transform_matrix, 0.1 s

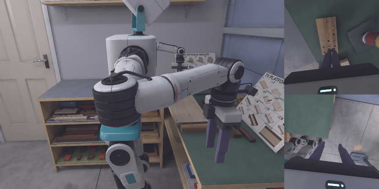R 299 -420 173, 0 1 -100, 2 -100 -1, 60. L 403 568 90, 0 1 -100, 97 -23 0, 6. Base. Camera 71 -866 542, 1 93 -36, 100 -2 -2
right matrix: 1.000 0.016 0.003 0.299 0.016 -1.000 0.005 -0.420 0.003 -0.005 -1.000 0.173; gripper: 0.060
left matrix: 0.231 0.973 0.004 0.403 0.973 -0.231 0.005 0.568 0.006 0.002 -1.000 0.090; gripper: 0.006
base: 0.000 0.000 0.000

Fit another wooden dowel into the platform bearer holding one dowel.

right matrix: 1.000 0.016 0.003 0.299 0.016 -1.000 0.006 -0.420 0.004 -0.006 -1.000 0.173
left matrix: 0.232 0.973 0.000 0.405 0.973 -0.232 0.001 0.515 0.001 0.000 -1.000 0.101; gripper: 0.000
